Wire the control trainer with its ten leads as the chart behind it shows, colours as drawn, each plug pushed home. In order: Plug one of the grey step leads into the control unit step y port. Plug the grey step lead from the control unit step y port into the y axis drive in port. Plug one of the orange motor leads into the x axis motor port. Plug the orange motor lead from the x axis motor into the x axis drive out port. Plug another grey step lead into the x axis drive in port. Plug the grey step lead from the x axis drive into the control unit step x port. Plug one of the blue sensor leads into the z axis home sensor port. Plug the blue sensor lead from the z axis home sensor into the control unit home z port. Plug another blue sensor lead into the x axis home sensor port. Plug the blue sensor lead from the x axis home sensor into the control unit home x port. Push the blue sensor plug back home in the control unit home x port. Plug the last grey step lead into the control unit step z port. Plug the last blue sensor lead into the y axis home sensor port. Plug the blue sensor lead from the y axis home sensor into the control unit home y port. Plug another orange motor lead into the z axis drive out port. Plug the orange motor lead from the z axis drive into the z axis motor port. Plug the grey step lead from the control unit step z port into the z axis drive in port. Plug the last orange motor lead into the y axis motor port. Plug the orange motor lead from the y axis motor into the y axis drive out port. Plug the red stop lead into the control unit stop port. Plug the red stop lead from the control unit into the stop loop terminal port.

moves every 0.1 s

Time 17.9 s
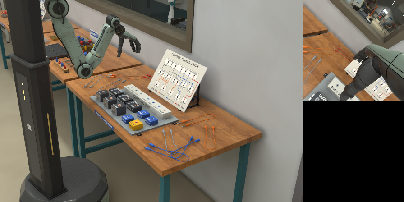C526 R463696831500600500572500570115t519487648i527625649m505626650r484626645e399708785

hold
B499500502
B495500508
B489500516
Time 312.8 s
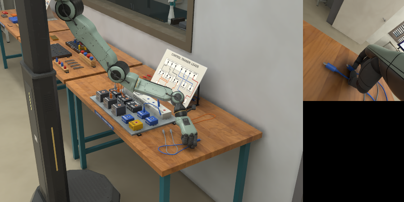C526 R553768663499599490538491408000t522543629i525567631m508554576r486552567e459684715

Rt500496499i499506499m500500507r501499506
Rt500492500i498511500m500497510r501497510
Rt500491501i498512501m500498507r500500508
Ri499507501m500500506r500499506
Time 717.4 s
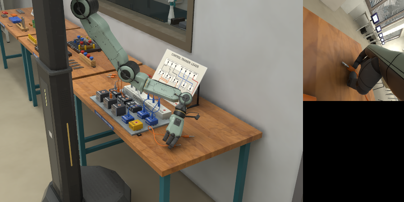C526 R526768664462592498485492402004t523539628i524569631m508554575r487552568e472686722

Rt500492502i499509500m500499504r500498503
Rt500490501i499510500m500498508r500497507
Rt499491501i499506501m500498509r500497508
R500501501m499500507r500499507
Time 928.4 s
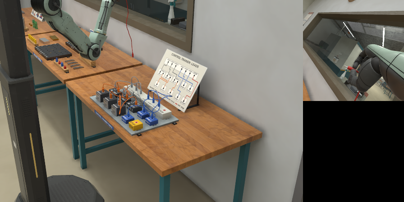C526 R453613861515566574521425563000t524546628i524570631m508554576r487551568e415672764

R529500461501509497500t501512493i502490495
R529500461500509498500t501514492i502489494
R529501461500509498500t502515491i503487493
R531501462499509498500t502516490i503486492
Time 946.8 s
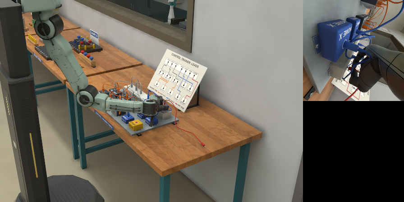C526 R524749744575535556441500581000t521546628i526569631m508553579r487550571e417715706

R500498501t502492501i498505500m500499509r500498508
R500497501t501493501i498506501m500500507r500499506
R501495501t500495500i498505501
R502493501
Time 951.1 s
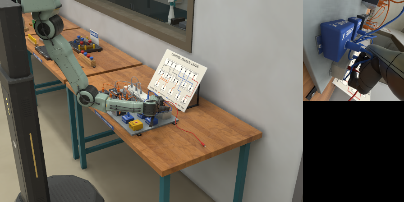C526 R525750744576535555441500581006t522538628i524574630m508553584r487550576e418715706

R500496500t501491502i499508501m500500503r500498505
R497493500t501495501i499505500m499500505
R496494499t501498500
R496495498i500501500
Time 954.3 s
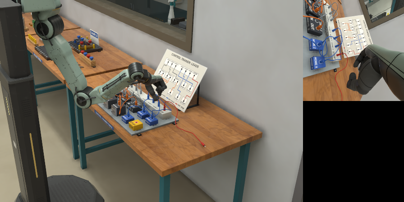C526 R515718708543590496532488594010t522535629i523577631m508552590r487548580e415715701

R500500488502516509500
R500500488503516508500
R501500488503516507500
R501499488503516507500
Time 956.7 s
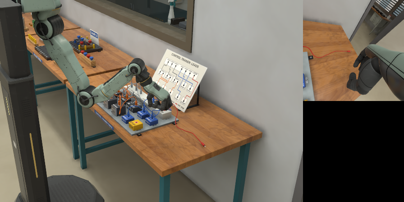C526 R513720676496599512594508466010t522535629i523577631m508552590r487548580e420713698

R499501488503517501500
R499501488503517500500
R499501489502518500500
R499501489502518500500
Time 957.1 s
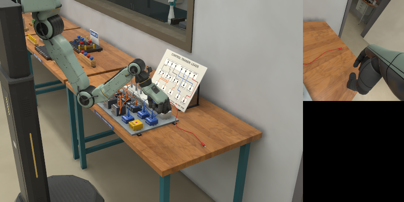C526 R513721671499598518581511443010t522535629i523577631m508552590r487548580e420712698

R499501489502517499500
R499502488502518499500
R499502489502518499500
R500502489502517499500
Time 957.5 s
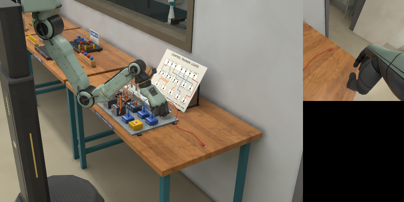C526 R513721666506598521563512423010t522535629i523577631m508552590r487548580e420712698

R499502489502517499500
R499502489501518498500
R499501489501518498500
R499502489501518498500
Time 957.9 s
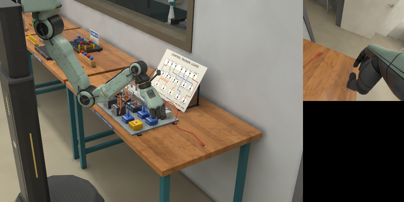C526 R513722661515597521540513409010t522535629i523577631m508552590r487548580e421712698

R499502489500518498500
R499502489500518498500
R500502489500517497500
R500502489499517497500
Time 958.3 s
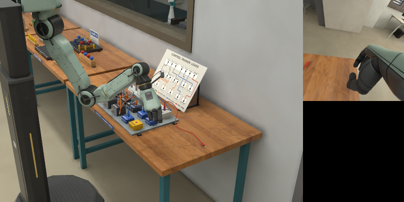C526 R513723656524596516515513402010t522535629i523577631m508552590r487548580e421712699

R500503489499518497500
R500503490499518497500
R500502490499516497500
R500501494499510498500
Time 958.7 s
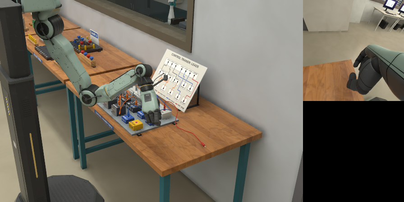C526 R513724651532595508490512401010t522535629i523577631m508552590r487548580e423711699

hold
R499500500
hold
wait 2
R500502495499507499500
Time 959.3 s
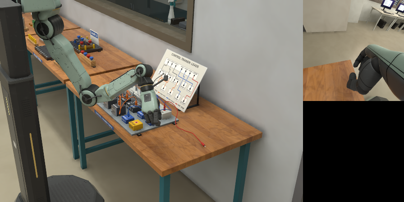C526 R513724651532595507489511401010t522535629i523577631m508552590r487548580e423711699

R500503491498515497500
R500503490497517496500
R500504490497517497500
R500504490496518497500
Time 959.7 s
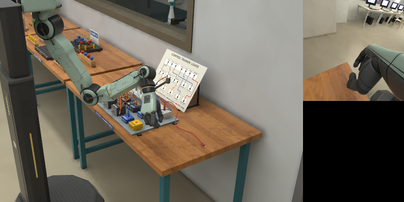C526 R513726646537593496466509406010t522535629i523577631m508552590r487548580e425710700

R500504489495518497500
R500505489495517497500
R500506490494516497500
R500506491493516497500
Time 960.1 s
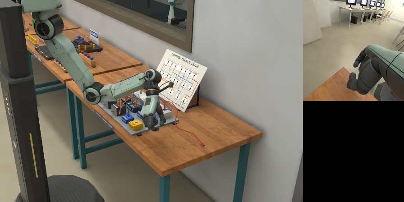C526 R513728641538590479443504418010t522535629i523577631m508552590r487548580e428708700

R500506491493516498500
R500508491493516499500
R501510491493514501500
R501510492494511502500
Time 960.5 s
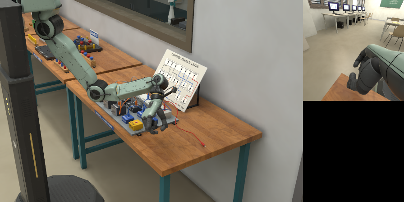C526 R513731636532586461425497433010t522535629i523577631m508552590r487548580e434704700

R500510494495508502500
R500508496497505502500
R500505498499502502500
R500502499500501502500
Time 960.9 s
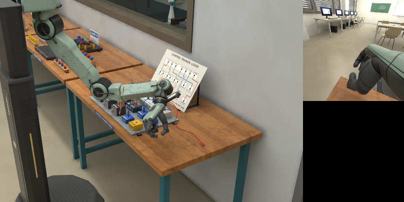C526 R513735633526585454420492440010t522535629i523577631m508552590r487548580e437702700

hold
hold
hold
B502500500
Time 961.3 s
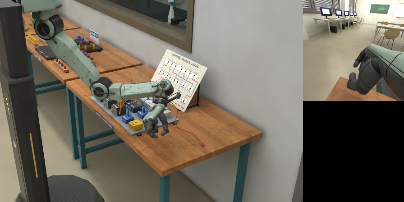C526 R513735633525585454420491441010t522535629i523577631m508552590r487548580e438701700

B509500500
B520500500
B530500500
B539500500
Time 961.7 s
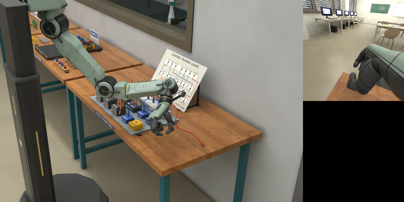C526 R521735639525585454420491441010t522535629i523577631m508552590r487548580e444701704

B546500499
B552500499
B556500499
B559500500
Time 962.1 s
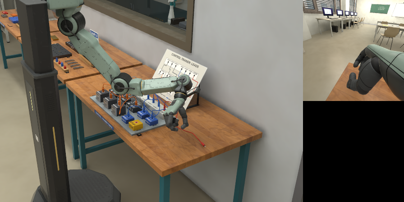C526 R541735651525585454420491441010t522535629i523577631m508552590r487548580e463701716

B558500500
B556500500
B553500499
B548500499
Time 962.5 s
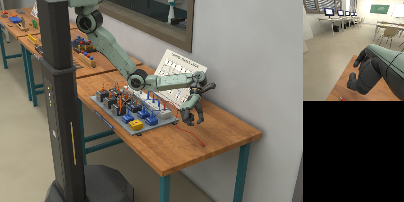C526 R562735664524585454420491441010t522535629i523577631m508552590r487548580e484701729

B541500500
B531500500
B522500500
B512500500
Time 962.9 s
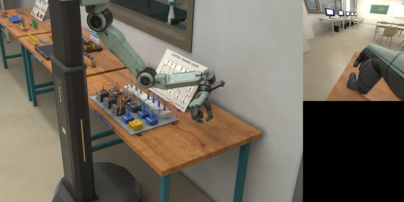C526 R572735671524585454420491441010t522535629i523577631m508552590r487548580e497701737

hold
hold
hold
hold
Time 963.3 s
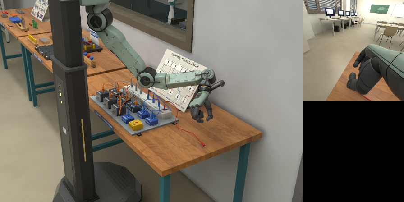C526 R572735671525585454420491441010t522535629i523577631m508552590r487548580e497701738

hold
hold
hold
R499503501t500498500i500502500
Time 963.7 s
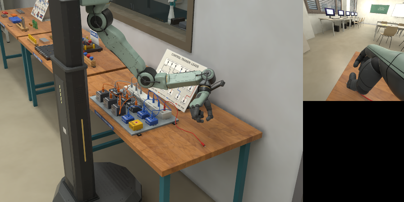C526 R572735671525585454420491441010t522535629i523578631m508552590r487548580e497701738

R498508502
R496516503i500501500
R493523505
R491530506
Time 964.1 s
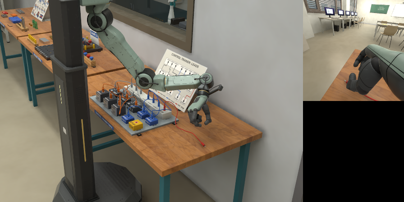C526 R570742672524585454420491441013t522534628i523579631m508552590r487548580e495703739

R491533507
R492531507
R493525505
R494518503
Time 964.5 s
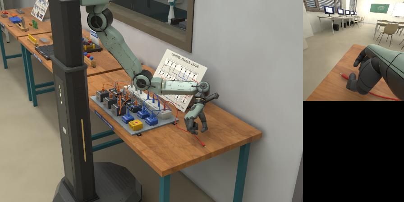C526 R566756675524585454420491441013t522533628i523579631m508552590r487548580e491706740

R497510502
R499504501
hold
hold
R500500500
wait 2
